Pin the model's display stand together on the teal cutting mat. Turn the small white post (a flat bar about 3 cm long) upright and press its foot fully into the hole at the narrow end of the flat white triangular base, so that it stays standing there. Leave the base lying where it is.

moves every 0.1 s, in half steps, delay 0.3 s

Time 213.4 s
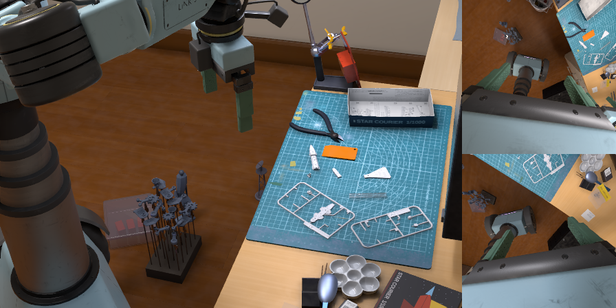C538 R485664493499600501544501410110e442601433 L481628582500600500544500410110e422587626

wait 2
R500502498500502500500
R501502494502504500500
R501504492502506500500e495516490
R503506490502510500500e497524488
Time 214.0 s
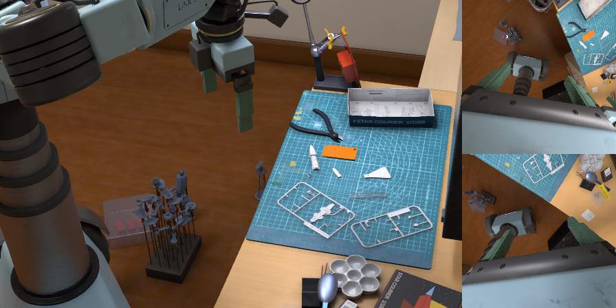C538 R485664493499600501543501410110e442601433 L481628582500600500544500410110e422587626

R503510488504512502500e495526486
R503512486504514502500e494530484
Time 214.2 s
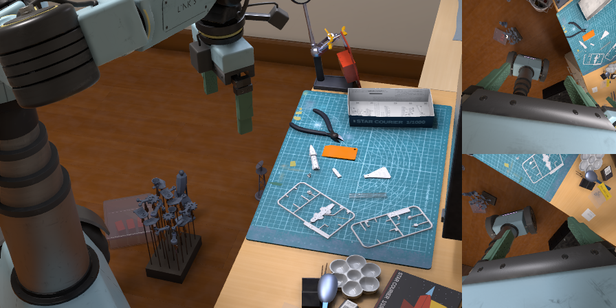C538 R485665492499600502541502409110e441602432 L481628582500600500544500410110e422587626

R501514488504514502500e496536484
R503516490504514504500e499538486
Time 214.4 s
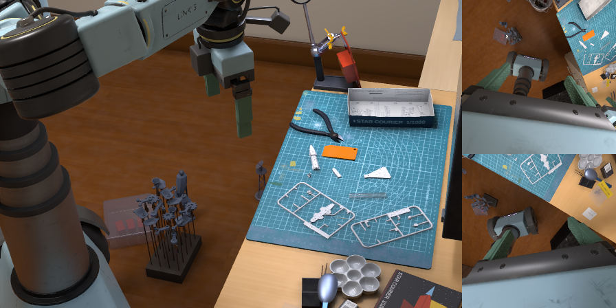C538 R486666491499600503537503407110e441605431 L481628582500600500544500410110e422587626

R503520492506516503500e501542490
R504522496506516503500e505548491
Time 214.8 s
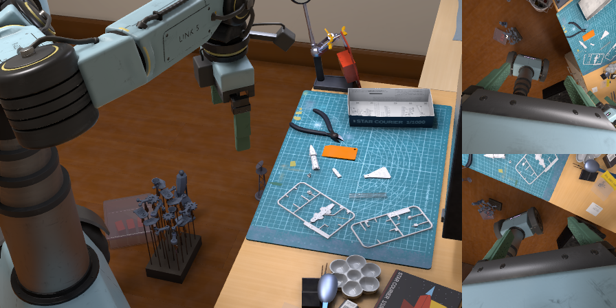C538 R487669489497600507527508404110e440614427 L481628582500600500544500410110e422587626

R507524511502510504500e520546502
R508522515500508504500e524546504
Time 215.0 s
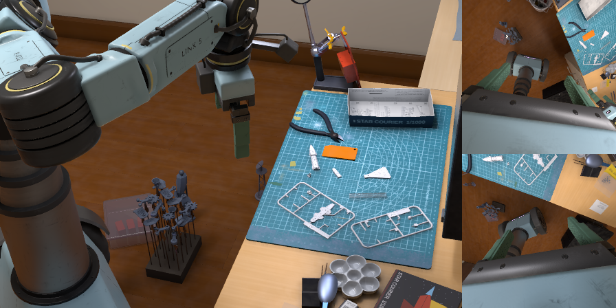C538 R487672489496600509521510403110e441619427 L481628582500600500544500410110e422587626

R508520519498508504500e531538511
R513516525498506502500e536530515
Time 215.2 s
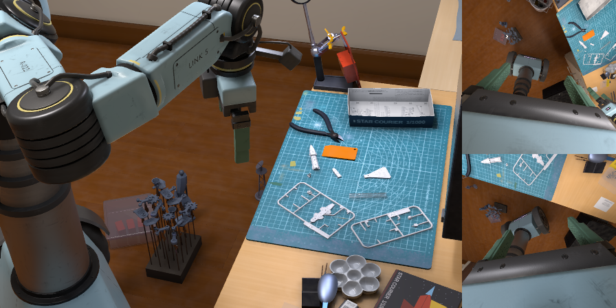C538 R488675491495599510517511402110e443624427 L481628582500600500544500410110e422587626

R513514525496504500500
R513508525494504499500
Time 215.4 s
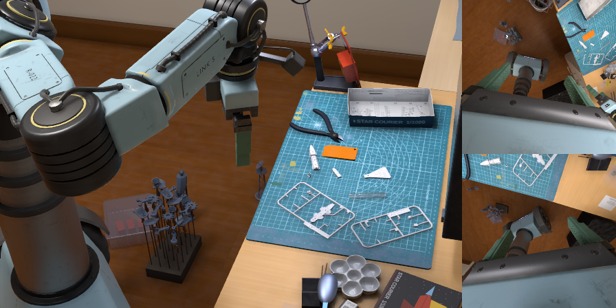C538 R489676493494599510514511402110e446629428 L481628582500600500544500410110e422587626

R512506523492502499500e540518522
R516502522490502497500e537506524 Le500496500
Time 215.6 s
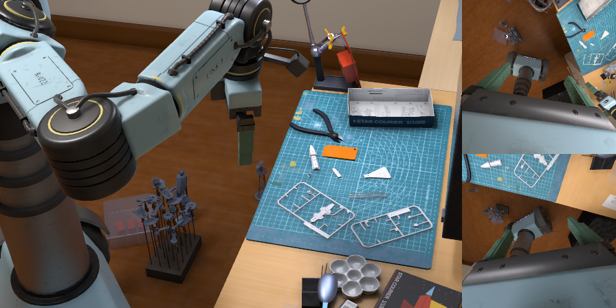C538 R490678495494599509513510401110e450631430 L481628582500600500544500410110e422587626

R516500521489502495500e537498524
R518494518487502493500e535490527 Le500498498
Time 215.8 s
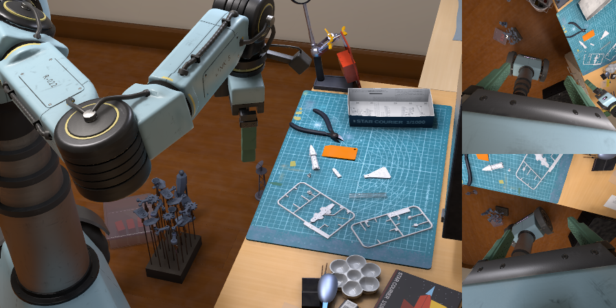C538 R492678498494600506512506401110e454634432 L481628582500600500544500410110e422587626

R518492514487502493500e528490523
R513492511489502495500e524488520 Le500500498
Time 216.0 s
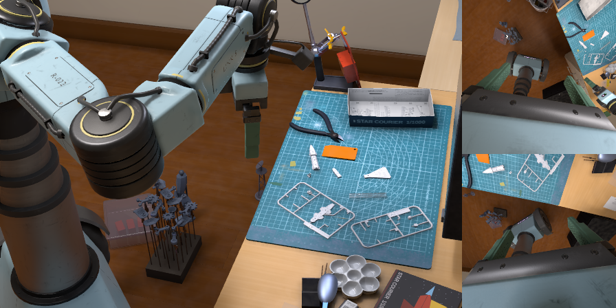C538 R493678500496600502511502401110e458634434 L481628582500600500544500410110e422587626

R513492507489502495500e520486520
R513490505491502493500e516486517
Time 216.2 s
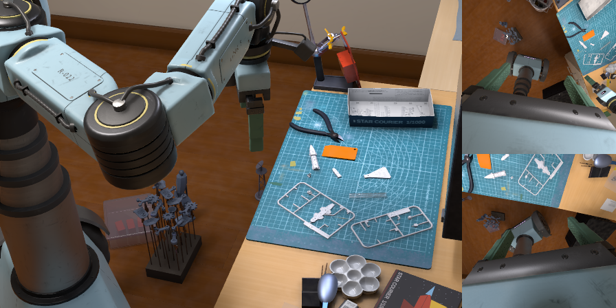C538 R495677501499600497510497401110e461632437 L481628583500600500544500410110e422587626

R508492503491502495500e513490513
R506494503494502497500e509492507
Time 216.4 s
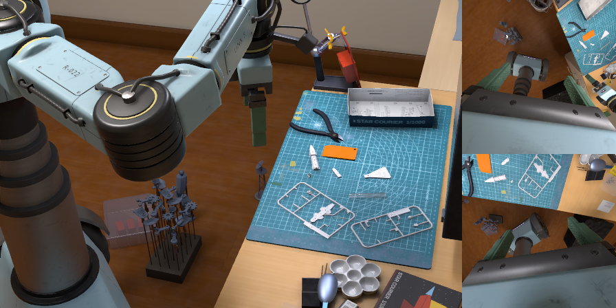C538 R497676502501600493509493401110e464631439 L481628582500600500544500410110e422587626

R504496502
R502498500
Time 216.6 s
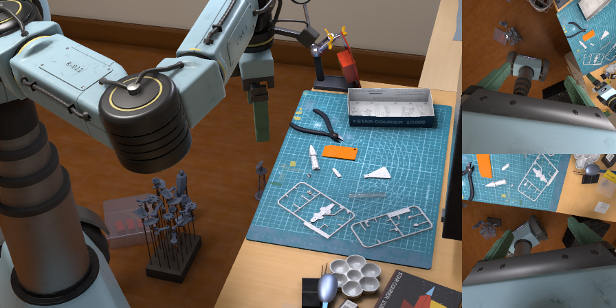C538 R498675503503599490508489401110e465630440 L481628582500600500544500410110e422587626

hold
hold
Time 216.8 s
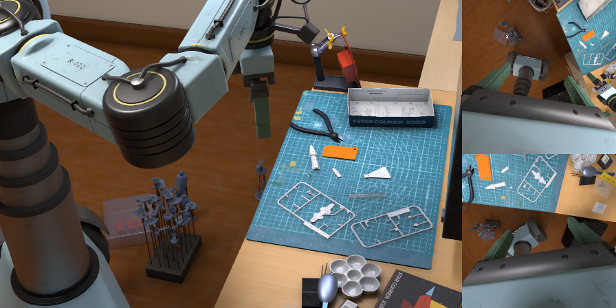C538 R498675503503599488508488401110e466629441 L481628582500600500544500410110e422587626

R521514514495514492489
R543530528492530483466
R564548542487546473500
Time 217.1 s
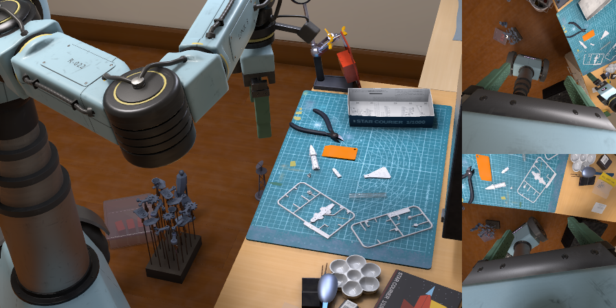C538 R498675503503599488508488401110e466629441 L481628582500600500544500410110e422587626

R577560545484560465464
R579568544484568461500e563510590
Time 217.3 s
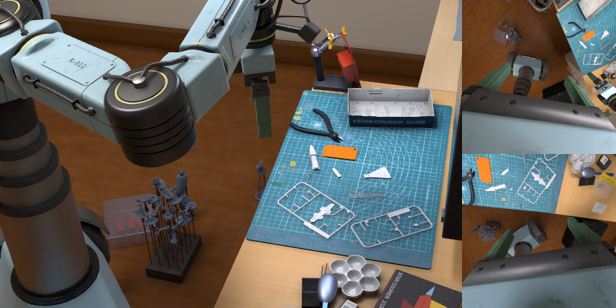C538 R501677505506599486500486401096e469629445 L481628582500600500544500410110e422587626

R574570537484568459468
R565568528484568459500
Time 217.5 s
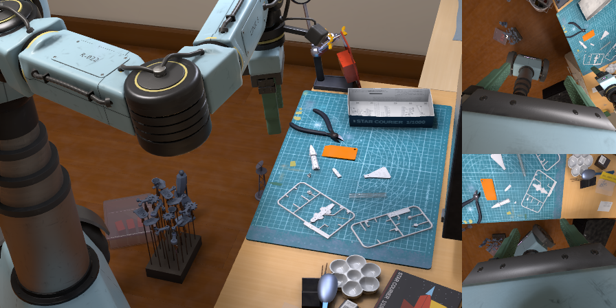C538 R509682509514597479480482404070e476630453 L481628582500600500544500410110e422587626

R554570519484568459480
R545572512484568459500
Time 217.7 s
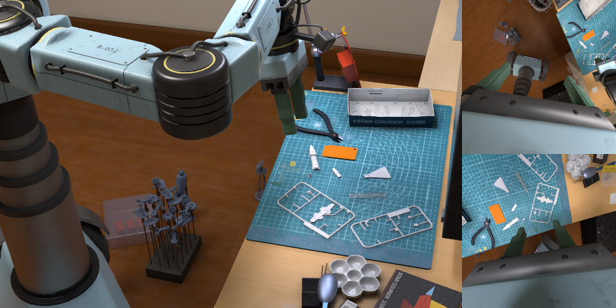C538 R517690514520593469453481414046e482632463 L481628582500600500544500410110e422587626

R537570504484564463500
R526562499489546473500
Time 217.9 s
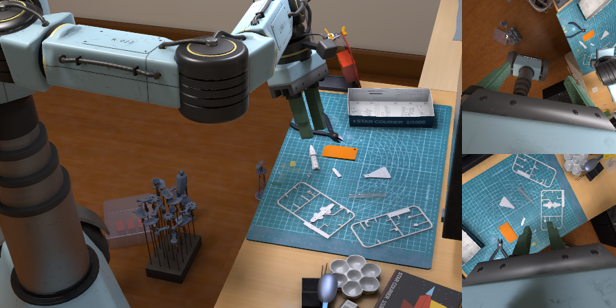C538 R524697517524587458430485430024e487636473 L481628582500600500544500410110e422587626

R518552496494524484500e506526544
R510530497497510492500e502514522
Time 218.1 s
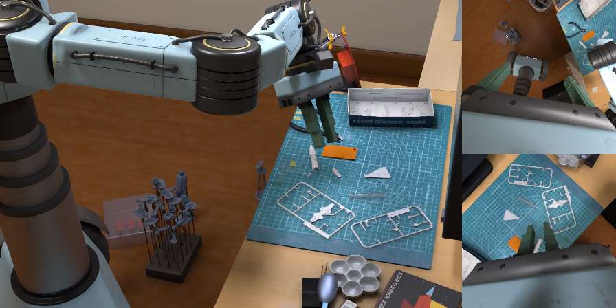C538 R528705518524581447414493450019e489642482 L481628582500600500544500410110e422587626

Re501504506
hold
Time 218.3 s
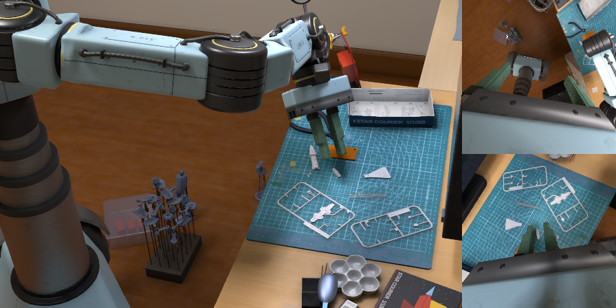C538 R531711518522577440407499464019e490645487 L481628583500600500544500410110e422587626

R500500500
hold
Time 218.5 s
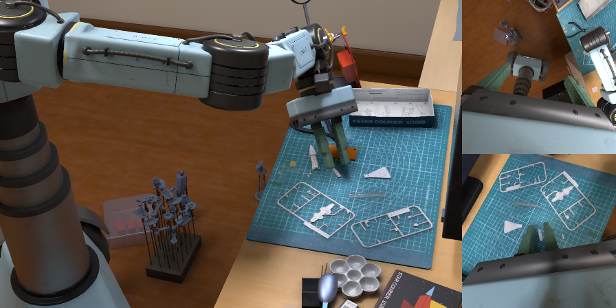C538 R532714518522576439406500466019e490645488 L481628582500600500544500410110e422587626

R500504504
R499508508
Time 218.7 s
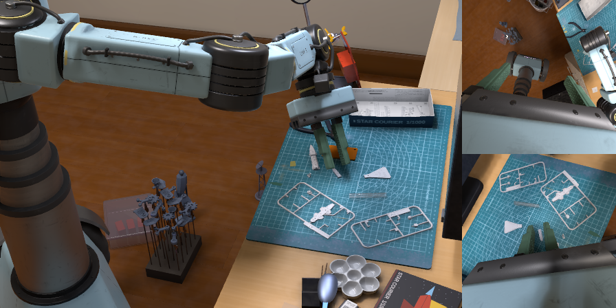C538 R532714518522576439406500466019e490645488 L481628582500600500544500410110e422587626

R497512508500498500500
R498514504
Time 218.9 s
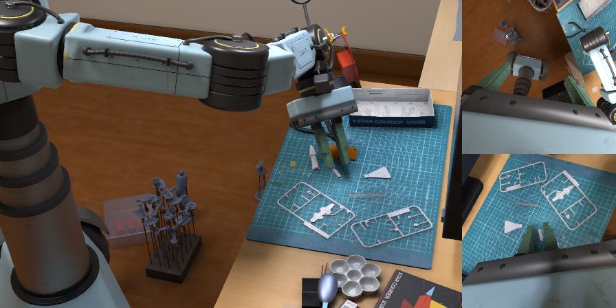C538 R532714518522576439406500466019e490645488 L481628582500600500544500410110e422587626

R498514502
R500510500
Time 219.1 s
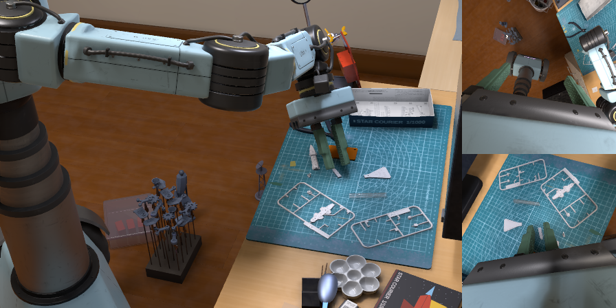C538 R532715519523576439406500466019e490646489 L481628582500600500544500410110e422587626

R500508500
hold
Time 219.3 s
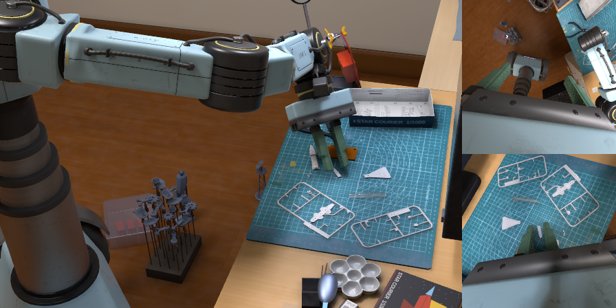C538 R531717519523576439406500465019e490647489 L481628582500600500544500410110e422587626

R500502500
hold
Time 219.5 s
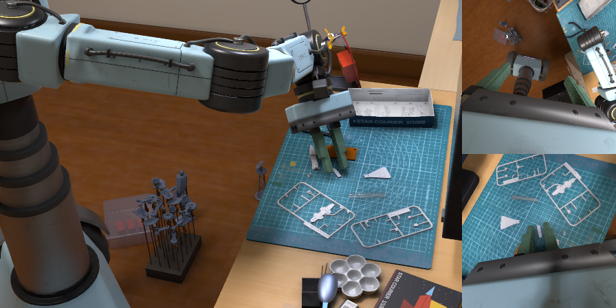C538 R531718519523576439406500465019e490648489 L481628582500600500544500410110e422587626

hold
R500502500
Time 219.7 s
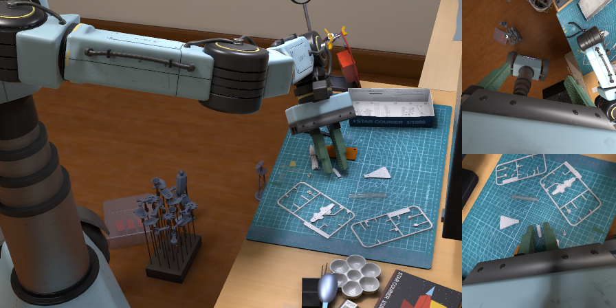C538 R531718519523576439406500465019e490648489 L481628582500600500544500410110e422587626

R500502500500500500481
R500502500
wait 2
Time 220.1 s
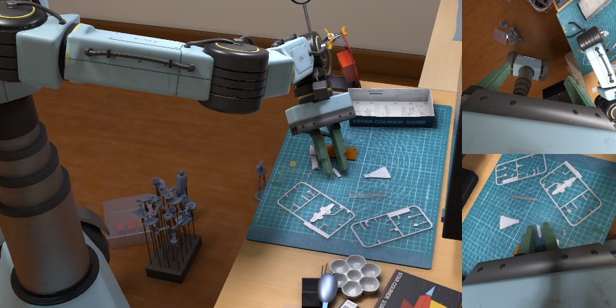C538 R531718519523576439406500465016e490648489 L481628582500600500544500410110e422587626

R500498500
R500490500500498502500
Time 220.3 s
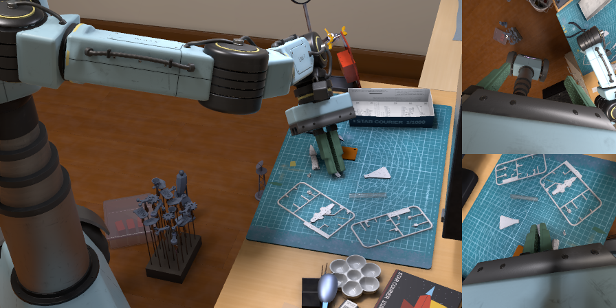C538 R531719519523576439406500465006e490648490 L481628582500600500544500410110e422587626

R500482502499494506500
R502474502494476525500
R502468502488454545500
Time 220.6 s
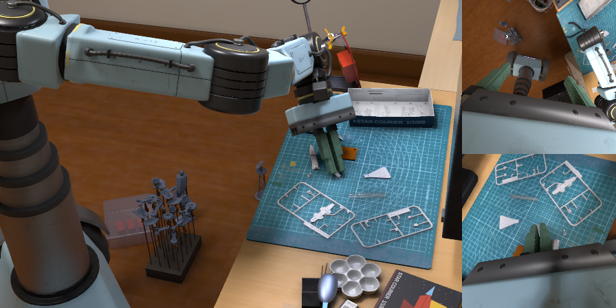C538 R531718519523576440406500465006e490647489 L481628582500600500544500410110e422587626

R502470504484440560500
R505472506480434566500e504474518
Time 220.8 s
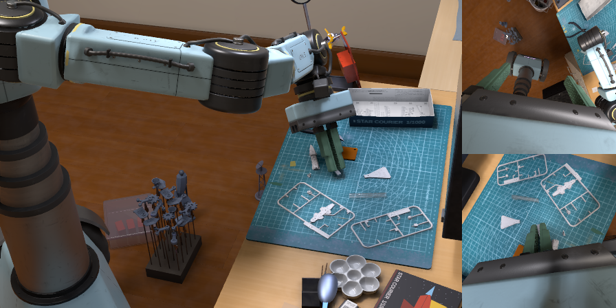C538 R531716519522577440408496461006e490646489 L481628582500600500544500410110e422587626

R505478508481430568500e504478524
R507482509481428568500e503482526
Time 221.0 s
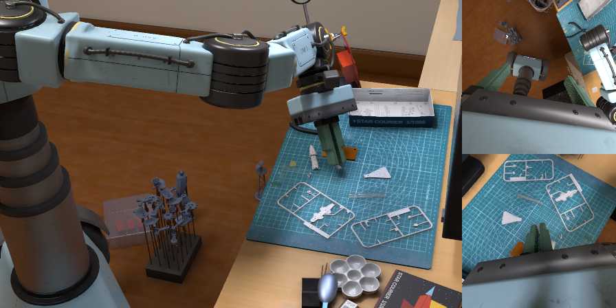C538 R532712520519578440420477444006e490643490 L481628582500600500544500410110e422587626

R509488507481428568500e503490532
R509492509481430568500e501494534
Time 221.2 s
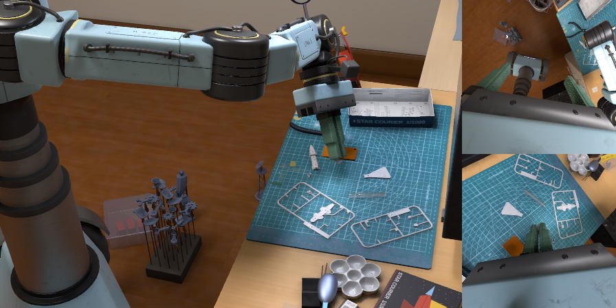C538 R532709520515577438445455430006e491641492 L481628582500600500544500410110e422587626

R509498507481428570500e502500536
R509500507481428570500e502502540
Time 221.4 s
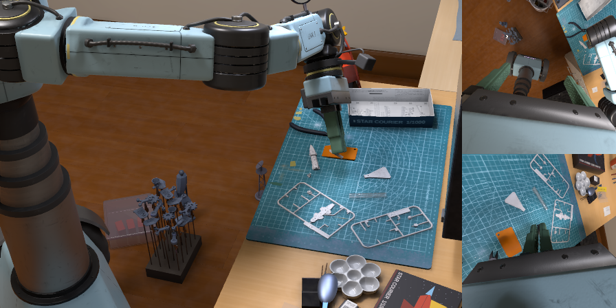C538 R533708521513576437479440423006e491640496 L481628582500600500544500410110e422587626

R511504507481428568500
R511508509481428568500
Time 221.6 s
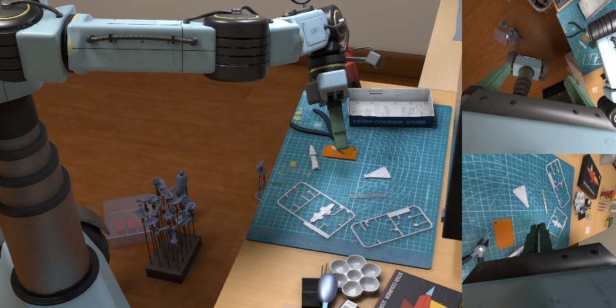C538 R534707522510575434515433427006e491640500 L481628583500600500544500410110e422587626

R509512507481428570500
R509514505481428568500
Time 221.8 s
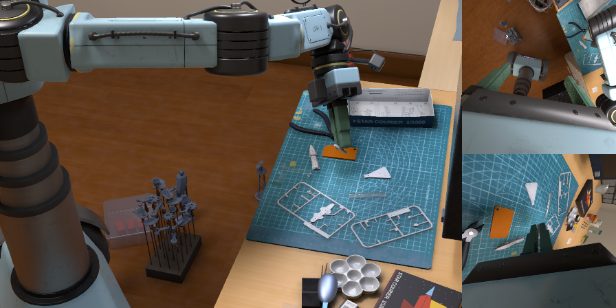C538 R535707523509572431551437441006e491640504 L481628582500600500544500410110e422587626

R506516503482432564500
R504516502483440556500
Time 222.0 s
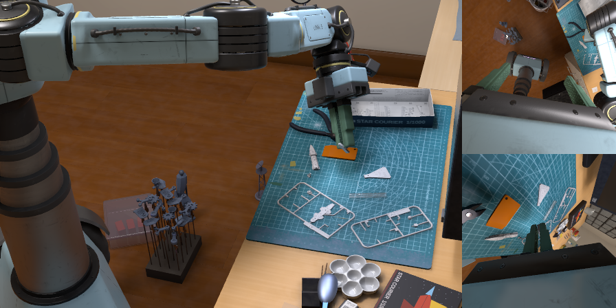C538 R536708524510569429578450462006e491641507 L481628582500600500544500410110e422587626

R502512500488456541500e499500512
R502508500493470529500
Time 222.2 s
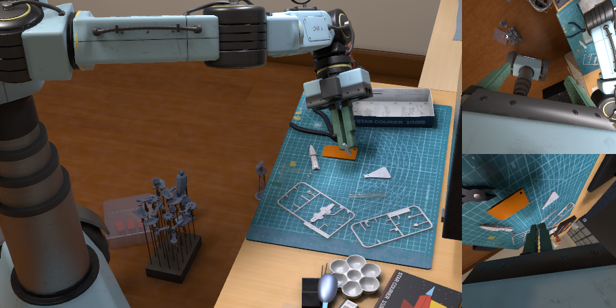C538 R537710524512567427595471489006e491643509 L481628582500600500544500410110e422587626

R502504502497484514500
R500502500499496506500
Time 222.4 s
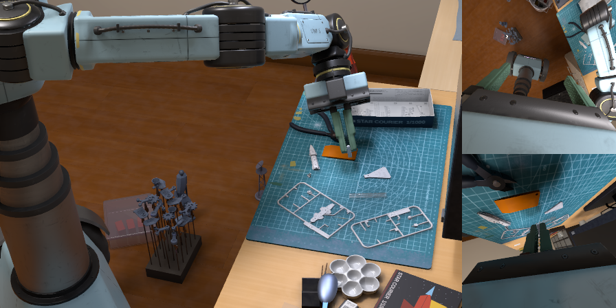C538 R537712524514565425599490510006e490643511 L481628582500600500544500410110e422587626

hold
hold
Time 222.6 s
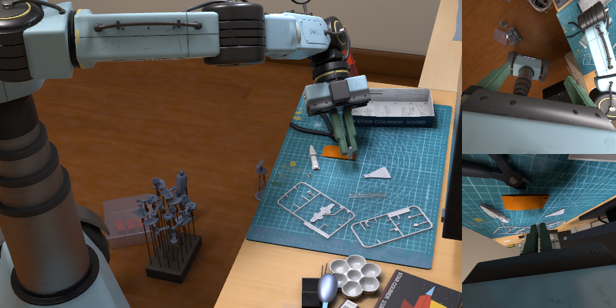C538 R538712524516565426598499519006e490643511 L481628582500600500544500410110e422587626

R509500491
R520502482
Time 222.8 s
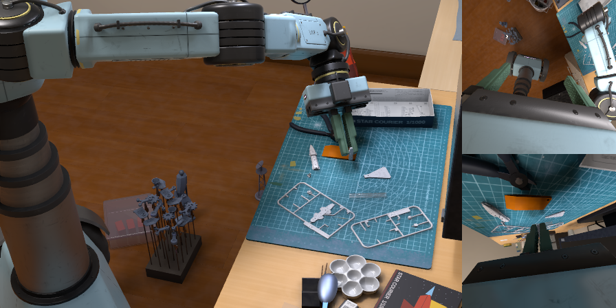C538 R538713524515565425598500520006e490643511 L481628582500600500544500410110e422587626

R526504477
R526506479502498498500
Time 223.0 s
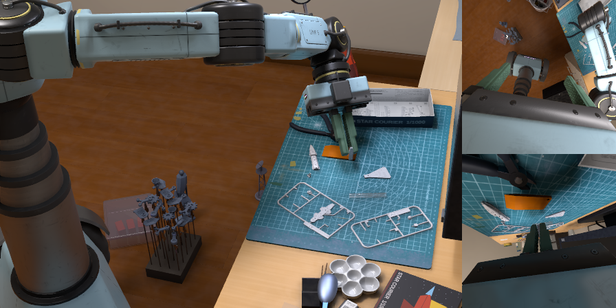C538 R538713524515565425598500520006e490643511 L481628582500600500544500410110e422587626

R522512482
R517518484
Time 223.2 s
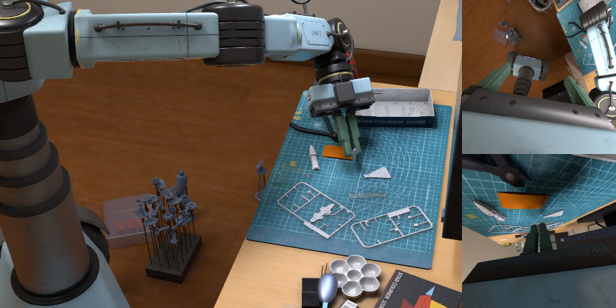C538 R540713522515565425598500519006e490644511 L481628582500600500544500410110e422587626

R509516493
R504508498
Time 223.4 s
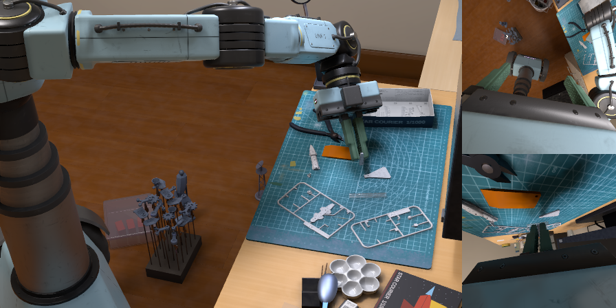C538 R543714520516565426598499520006e490645510 L481628582500600500544500410110e422587626

R500506500
R500506500
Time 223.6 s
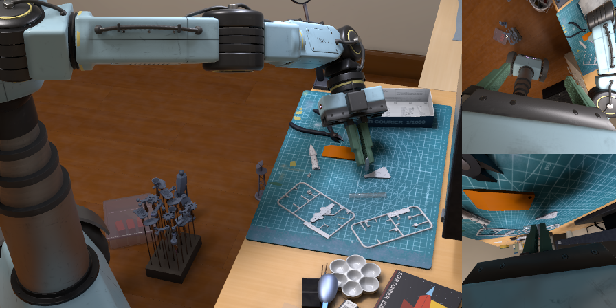C538 R545716518516565426598499520006e490646511 L481628582500600500544500410110e422587626

R500508500
R500508500
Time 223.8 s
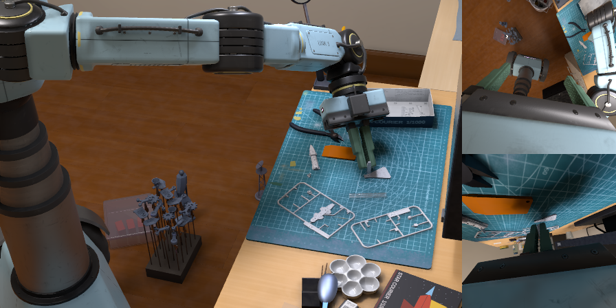C538 R545716518516565426598499520006e490647511 L481628582500600500544500410110e422587626

R498508500
R498512500
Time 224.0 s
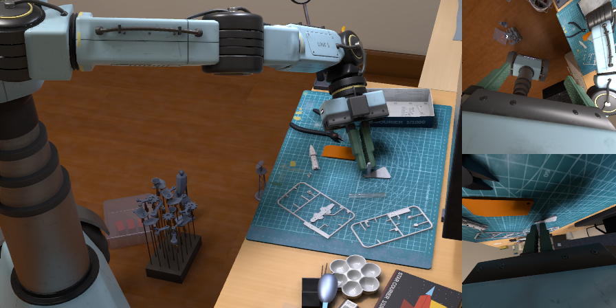C538 R545717518516565426598499520006e490647511 L481628582500600500544500410110e422587626

R500514500
R500518500502500502500
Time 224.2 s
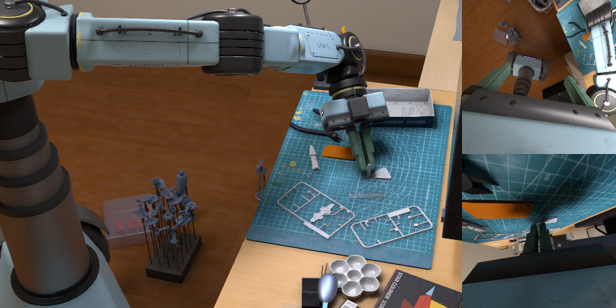C538 R545718518516565426598499520006e489648512 L481628582500600500544500410110e422587626

hold
hold
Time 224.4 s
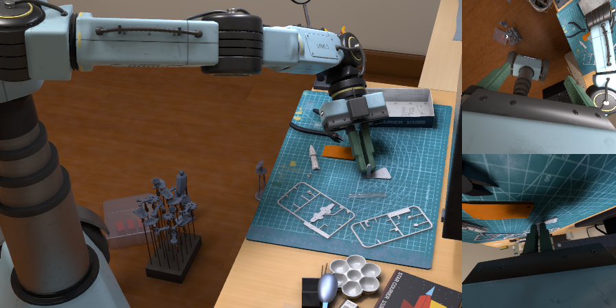C538 R545718518516565425598499520006e489648512 L481628582500600500544500410110e422587626

hold
R498508500
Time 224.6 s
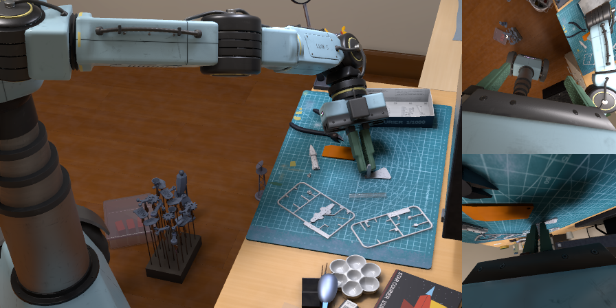C538 R545718518516564425598499520006e489649513 L480628583500600500544500410110e422587626

R498502500
R500496500
